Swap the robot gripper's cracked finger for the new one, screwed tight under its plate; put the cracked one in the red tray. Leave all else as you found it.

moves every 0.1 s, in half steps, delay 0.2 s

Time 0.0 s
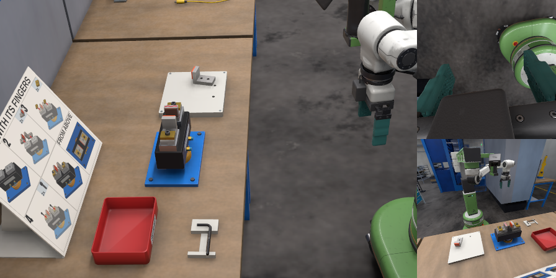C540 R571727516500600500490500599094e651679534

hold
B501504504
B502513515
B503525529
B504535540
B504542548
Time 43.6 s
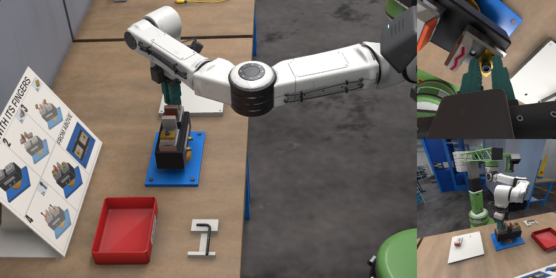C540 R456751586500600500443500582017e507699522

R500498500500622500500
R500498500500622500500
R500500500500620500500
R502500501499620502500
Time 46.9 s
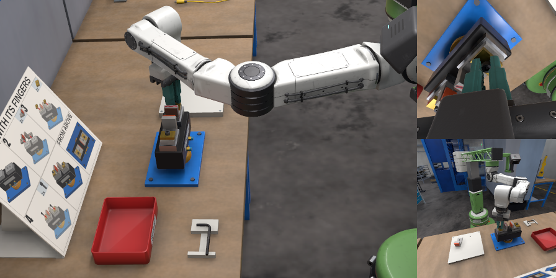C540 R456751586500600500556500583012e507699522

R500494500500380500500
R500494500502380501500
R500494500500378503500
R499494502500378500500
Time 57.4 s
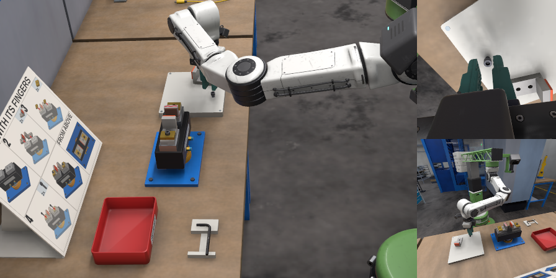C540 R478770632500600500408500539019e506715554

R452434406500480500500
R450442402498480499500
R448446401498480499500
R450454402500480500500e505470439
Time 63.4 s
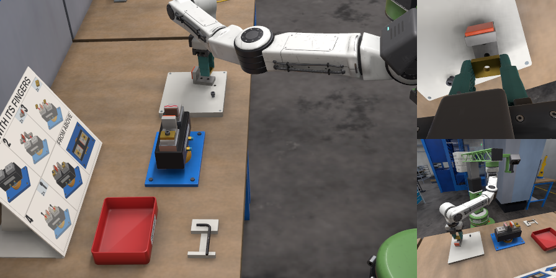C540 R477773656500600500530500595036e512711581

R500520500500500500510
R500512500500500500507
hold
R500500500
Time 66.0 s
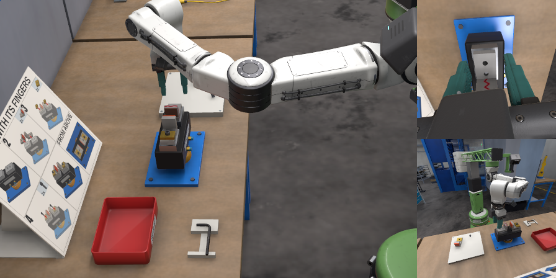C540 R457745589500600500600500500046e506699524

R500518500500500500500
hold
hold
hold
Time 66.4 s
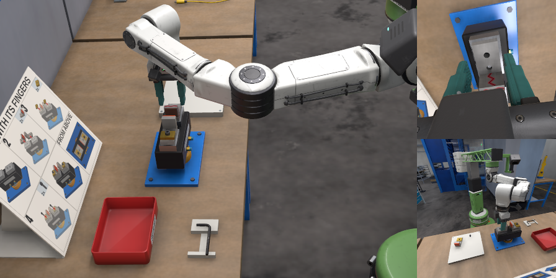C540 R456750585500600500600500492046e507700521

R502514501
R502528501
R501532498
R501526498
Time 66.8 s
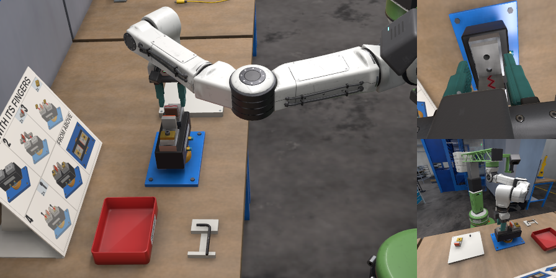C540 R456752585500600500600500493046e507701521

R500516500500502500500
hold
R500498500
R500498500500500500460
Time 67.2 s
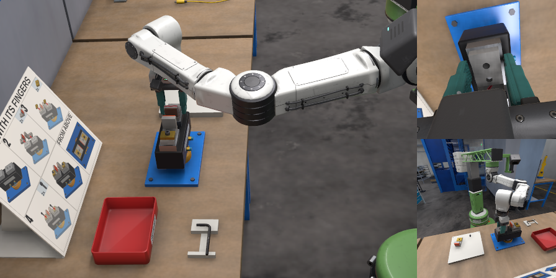C540 R456757585500600500600500492046e507704521

R500498500500500500460
R502498501500500500460
R502498501500500500460
R500500500500500500464
hold
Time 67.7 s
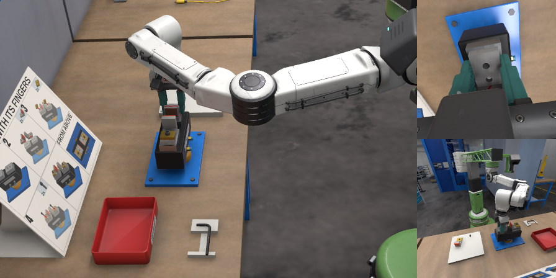C540 R456756585500600500600500492036e507704521

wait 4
R500488500
R500472497
R495438489
R493416475e501450488
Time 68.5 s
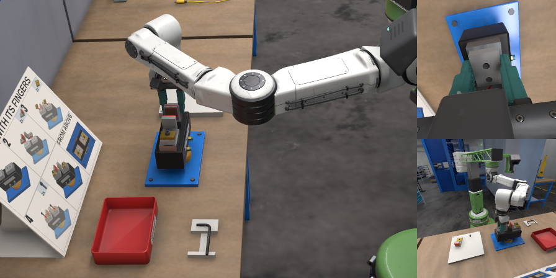C540 R456755585501600500600499492035e507704521

R483418448
R473442418500498500500
R464476393500498500500
R461502380
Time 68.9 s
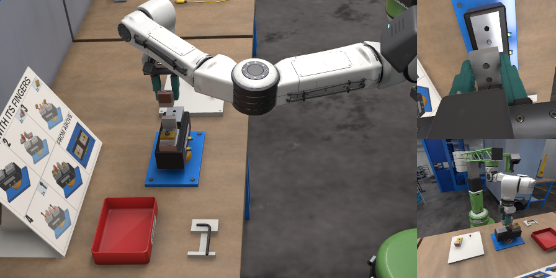C540 R453740577500600500600500492035e508695518

R459524379e519504450
R460538382
R461548383
R462554386499498502500
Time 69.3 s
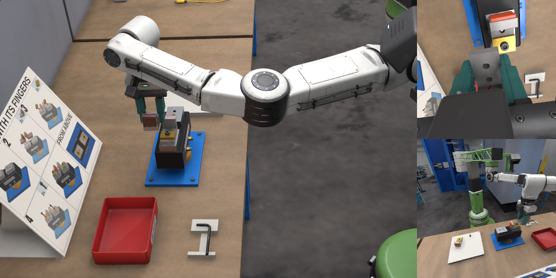C540 R445741552501600500600499493035e512695507

R462558389
R464562390
R466564394
R468562405
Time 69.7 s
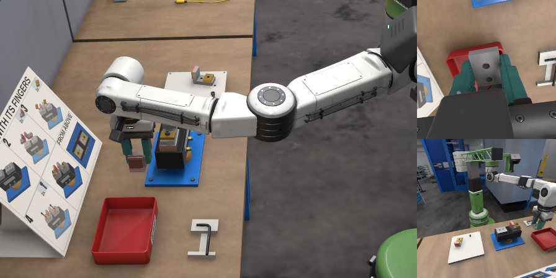C540 R437753528501600500600499493035e515700501

R474552430
R484538454
R491520479
hold
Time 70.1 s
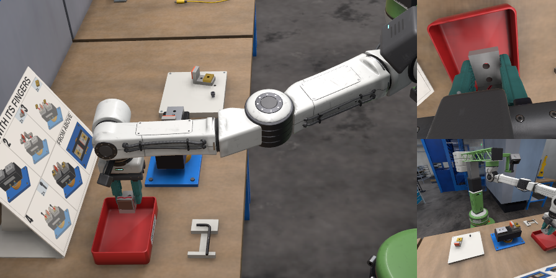C540 R432766509501600500600499494035e514705503

R500498500
hold
R502500501
R501510508
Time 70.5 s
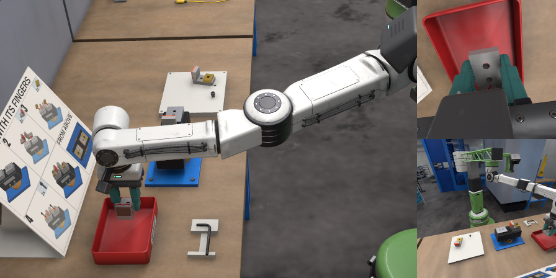C540 R431767507500600500600500494035e513706504

R502524511500502500500
R502544511
R501556506
R500554503
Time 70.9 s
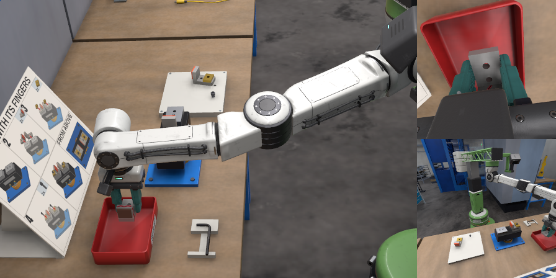C540 R431771509500600500600500493035e514707505

R502544501
R500534500
R500526500500500500511
R500512500
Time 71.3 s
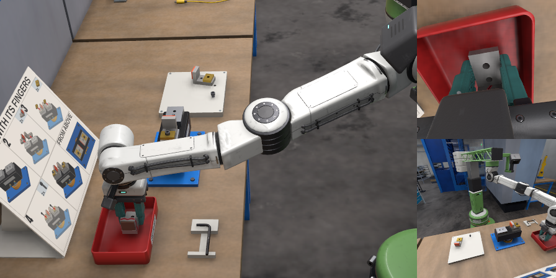C540 R431782509500600500600500493035e513713507

hold
hold
hold
hold
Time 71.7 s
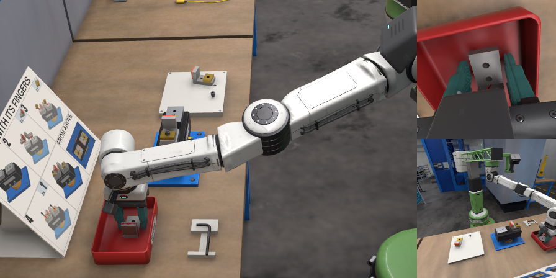C540 R431785509500600500600500493046e513715508

R500480500
R500460500
R500444500
R500438503e503464482
R505420511500504500500
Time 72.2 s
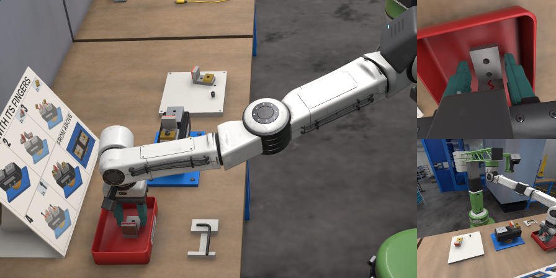C540 R431781509500600500600500492046e513713507

R509400521500508500500
R515394548500516500500
R523402574501526498500
R531418594501534498500
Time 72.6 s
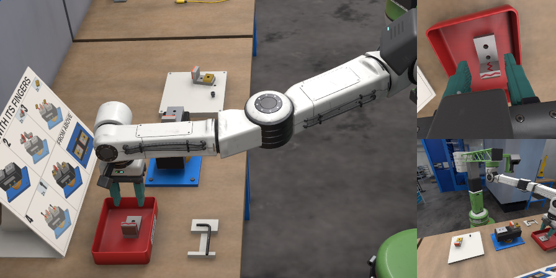C540 R432764512500600500599500490046e514704502

R534434606500538500500e498470506
R538454619500542500500e490478517
R540466623501544498500e488486526
R540478625501544498500e484494535
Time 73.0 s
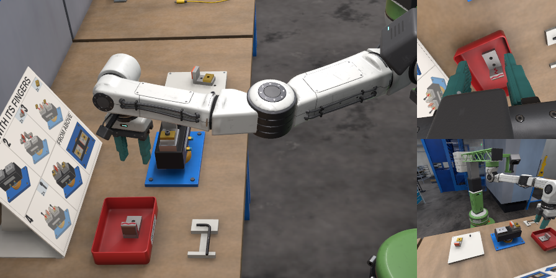C540 R437746530499600500595500468046e515697501

R539482627500544500500e480490545
R541492628500544500500
R542498626501544498500
R540504625501544498500
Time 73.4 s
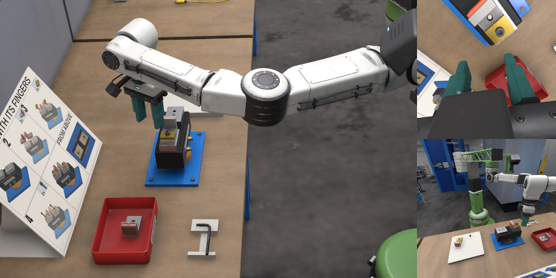C540 R445741557499600500579500439046e511694508

R540506625500544500500
R542512626500544500500e483500574
R542516626500544500500
R539518624500544500500
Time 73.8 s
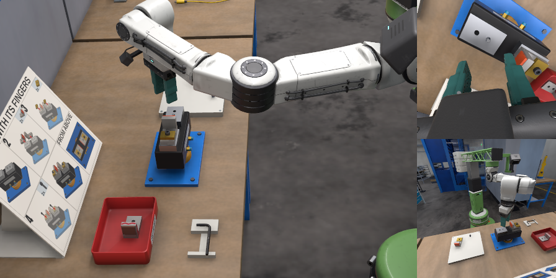C540 R454741583500600500556500417046e507695522

R539524624501544498500
R540528623501542498500
R540530623502542501500
R538534621502542501500e509510600
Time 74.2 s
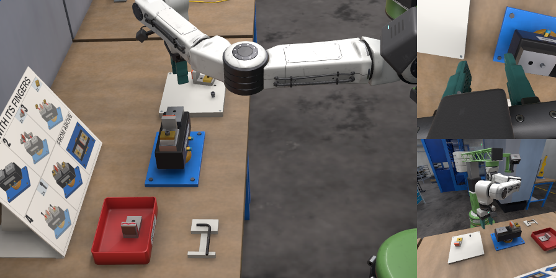C540 R462745610500600499526499403046e504697540

R539540620500542500500e517508603
R537548616500540500500
R535556609502538501500
R527566589502532501500
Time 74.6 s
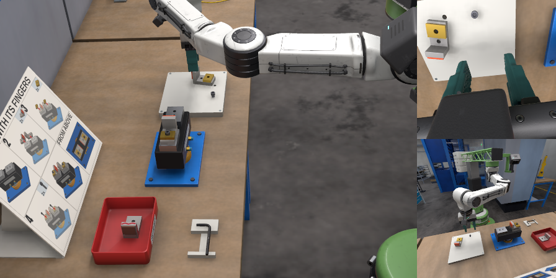C540 R469753636501600500495500400046e505699562

R521566562502522501500
R511550533502512501500
R502528511
R500510500
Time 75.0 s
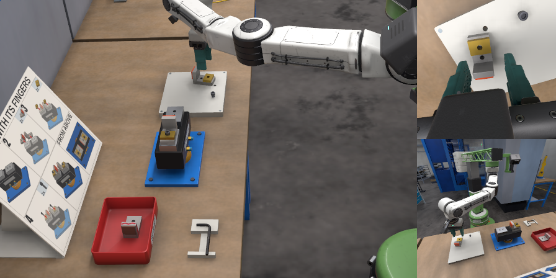C540 R475766655501600500472500404046e511706581

hold
R498500499
hold
hold
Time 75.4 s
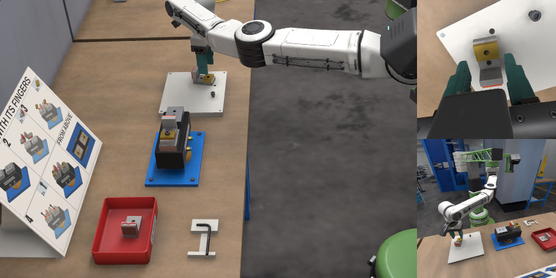C540 R476770657500600500470500405046e512708583

R500520500
R498542499
R498548499
R500536500
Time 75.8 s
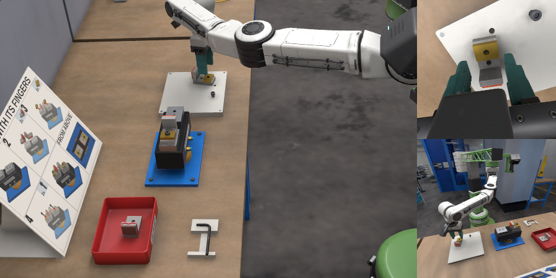C540 R476771657500600500470500405046e512708583

R502526501
R500520500
R500512500
R500504500
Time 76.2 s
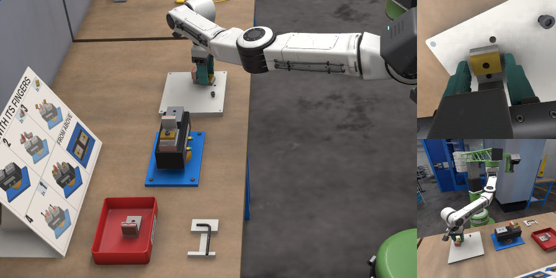C540 R476780657500600500470500405046e513713584

hold
R500498500500500500460
R500498500500500500460
R500500500500500500460
hold
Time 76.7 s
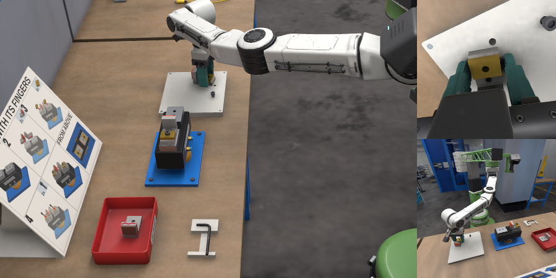C540 R475781657500600500470500405046e514714584

R502500501500500500460
R502498501500500500464
hold
hold
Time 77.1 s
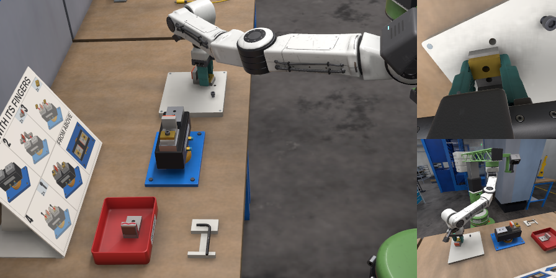C540 R475781657500600500470500405036e514714584

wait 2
R501490498
R499480494500498500500
R494456478500484500500e482472474
R486436455500466500500
R478428425500446500500
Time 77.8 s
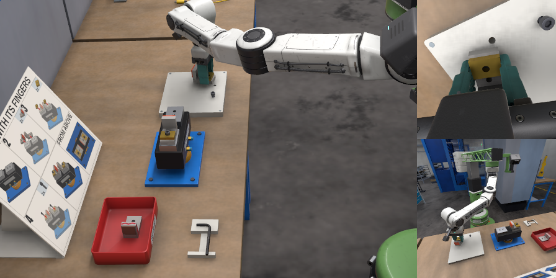C540 R475779656500600500472500404036e513713583

R471432403498432499500
R468438391498422499500
R466444387500418500500
R467450382500416500500e485478395
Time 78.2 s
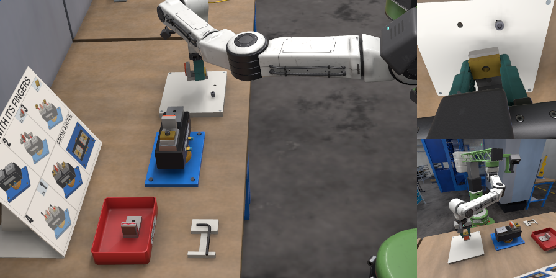C540 R471765639500600500513500401036e507707567

R467454382500414497500e493478397
R465456381500414497500e499478403
R465462381498412499500
R467468382498414499500
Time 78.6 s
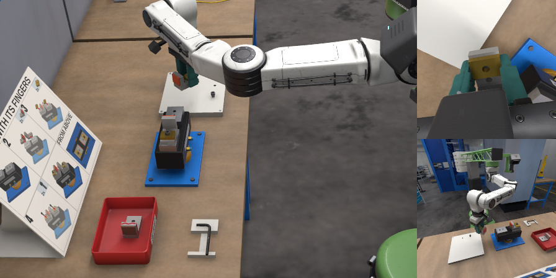C540 R464755615500600500568500427036e504702545

R466476389500420500500
R476490411500436500500
R483504441500456500500e508502461
R492516470498478499500e505500479
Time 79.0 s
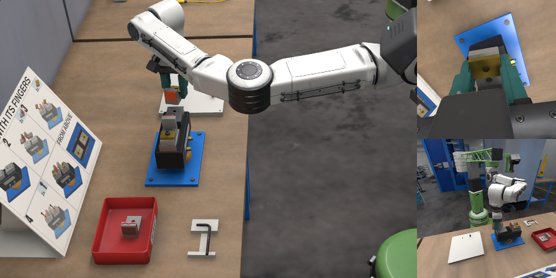C540 R457749591500600500598500478036e506701526

R495520489e503506492
R500512500
R500500500499500502500
hold
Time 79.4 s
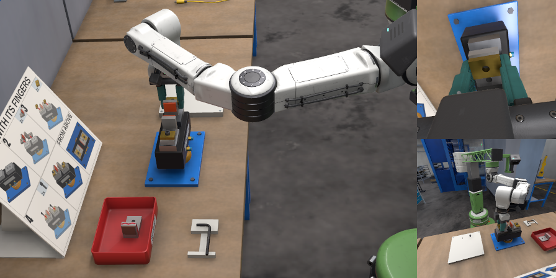C540 R455752585501600500600499493036e507702521

hold
R503504500
R503512500
R501514498
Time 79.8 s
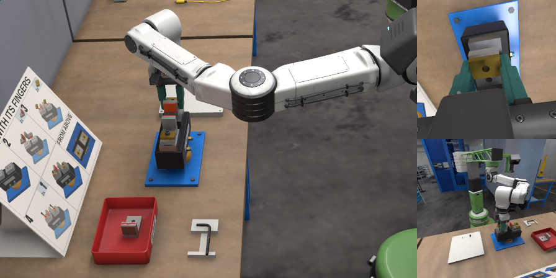C540 R456753585500600500600500493036e507702521

R500512500
R500510500
R500508500
R500504500
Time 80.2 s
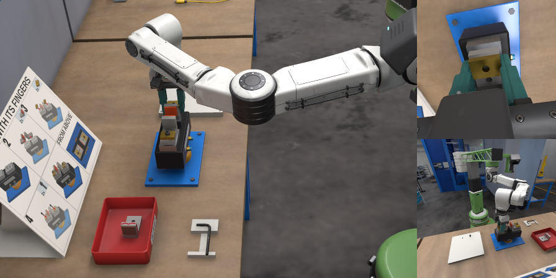C540 R456756585500600500600500493036e507704521

hold
hold
R500502500500500500510
R500502500500500500507
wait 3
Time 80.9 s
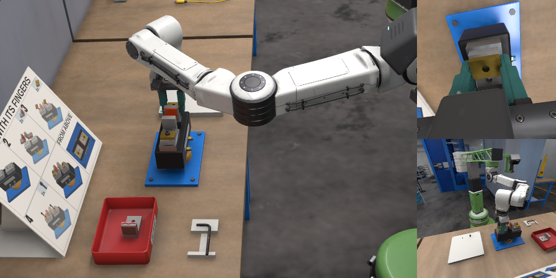C540 R456756585500600500600500493036e507704520

hold
hold
hold
R501478498
R503458502500498500500
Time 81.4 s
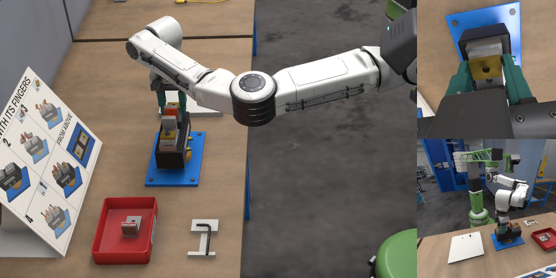C540 R456757585500600500600500493043e507705521

R508450516500486500500
R517460537500470500500
R534480566500446500500e491490540
R546502590500426500476e488496558
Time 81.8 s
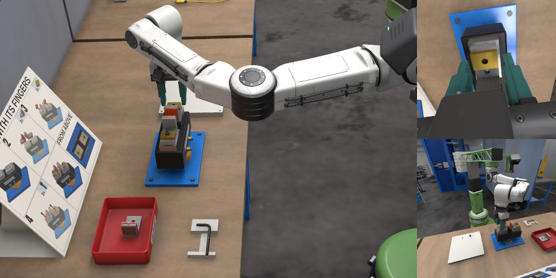C540 R457749587500600500600500500043e507701521

R551522604500416500500
R553534605501414498500
R553540605501414498500
R551550601500416500500e499528576
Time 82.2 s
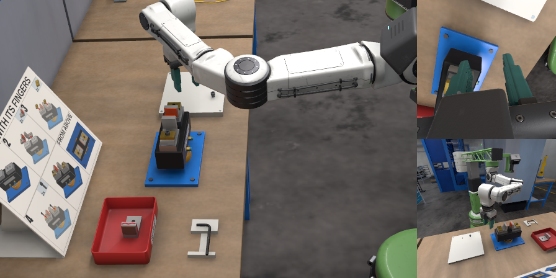C540 R466751606500600500586500551042e505701532

R549558597500418500500e503528578
R544566589500424500500
R534570572502442501500
R526568549502460501500
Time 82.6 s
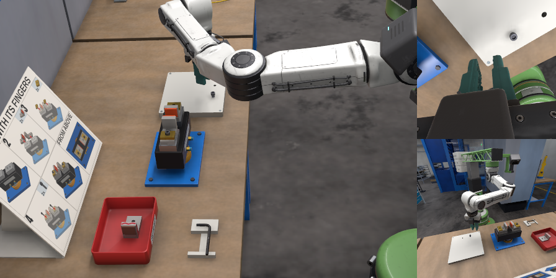C540 R476762627500600499541500591019e504707548

R512550524500478500500
R504528508
R500510500
hold
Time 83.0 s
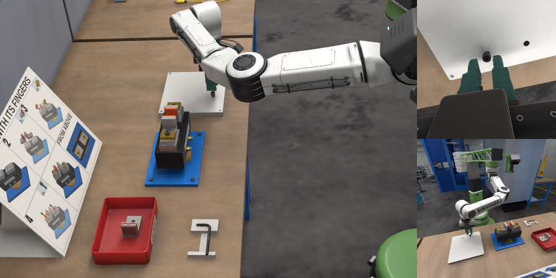C540 R480774636500600499517501599019e506715558

hold
R500510500
R500520500
R501522498500502500500
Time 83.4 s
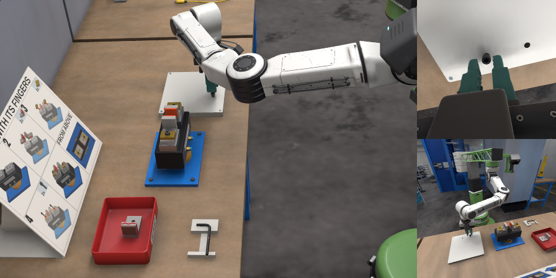C540 R480775636500600499517501598019e506716558

R501518498
R501510498
hold
hold
